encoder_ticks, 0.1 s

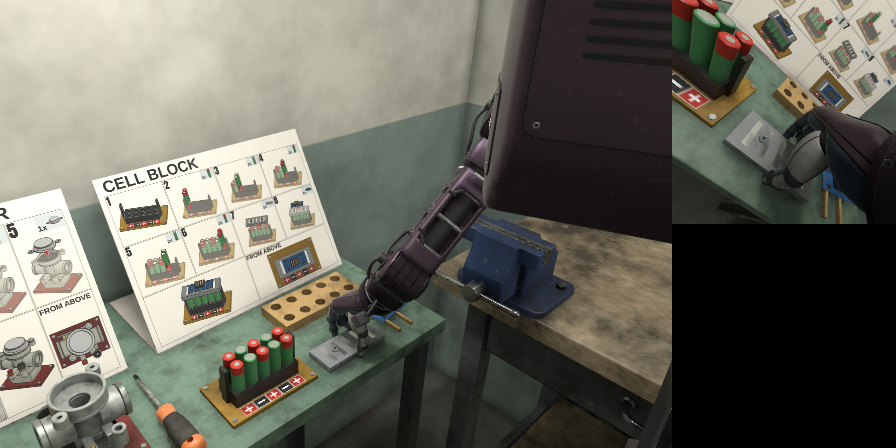R joints 15 48 -78 85 -15 -50 114, 340 -275 816, 0 0 -100, 91 -41 0, 32, tips 13 7 105, 13 67 105, 5 36 57, -8 34 52, -17 33 47. Torso joints 901. Camera 79 393 1415, 35 -81 -47, -92 -40 2
2222,2597,1163,3010,1874,1483,3350,32,13,7,105,13,67,105,5,36,57,-8,34,52,-17,33,47,901

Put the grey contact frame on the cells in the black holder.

2245,2647,1143,3106,1906,1434,3337,17,14,27,102,14,48,102,5,36,55,-8,34,50,-17,33,45,900
